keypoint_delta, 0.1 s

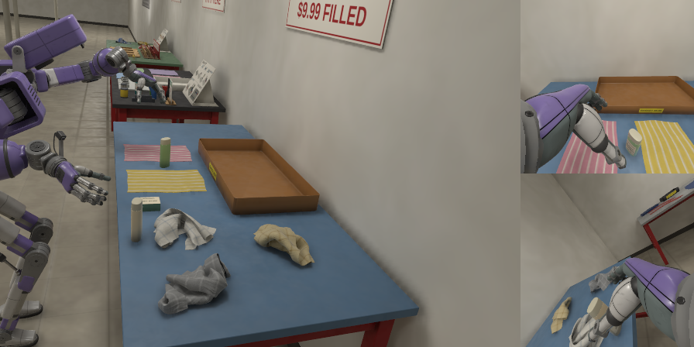R -386 530 1085, 92 33 22, 24 0 -97, 96, tips 15 -9 124, 21 103 125, 4 103 125, -12 103 122. L -415 424 1744, 32 86 -40, -80 2 -60, 96, tips 15 9 124, 21 -103 125, 4 -103 125, -12 -103 122. Base. Camera 694, 5 37 93, 99 -12 0

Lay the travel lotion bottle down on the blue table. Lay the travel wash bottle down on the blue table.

R500510500503497498501496497t500499500i500500500m500499500r500500500 L490522509522485482514487492t500500500i500500500m500500500r500501500
